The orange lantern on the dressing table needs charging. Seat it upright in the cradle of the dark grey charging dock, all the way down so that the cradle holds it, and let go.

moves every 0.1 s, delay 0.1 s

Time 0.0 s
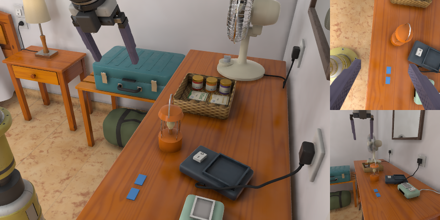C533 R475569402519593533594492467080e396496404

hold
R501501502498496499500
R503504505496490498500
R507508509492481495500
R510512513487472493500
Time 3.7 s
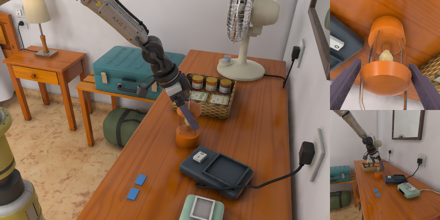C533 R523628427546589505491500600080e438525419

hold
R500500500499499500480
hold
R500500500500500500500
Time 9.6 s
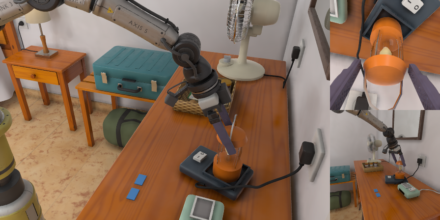C533 R539610387546588493514500599080e443528402

R480457503
R480455503
R482459503
R487469502
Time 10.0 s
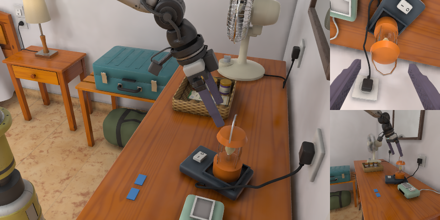C533 R531591389546588493514500599080e433516403

R492481501
R496491500
R499498500500501500500
hold
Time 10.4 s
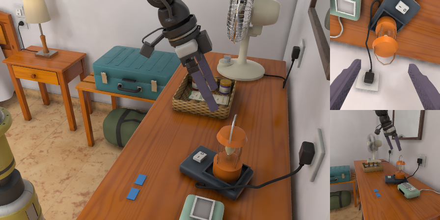C533 R529586389546589493515500599080e430513404

hold
hold
hold
hold
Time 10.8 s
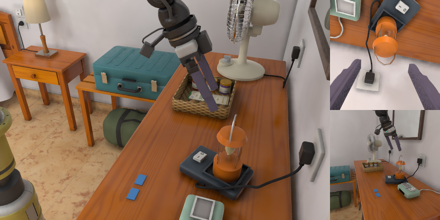C533 R529586389546589493515500599080e430513404

hold
hold
hold
hold
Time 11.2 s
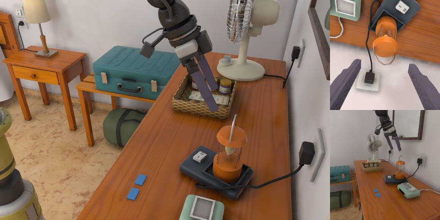C533 R529586389546589493515500599080e430513404

done
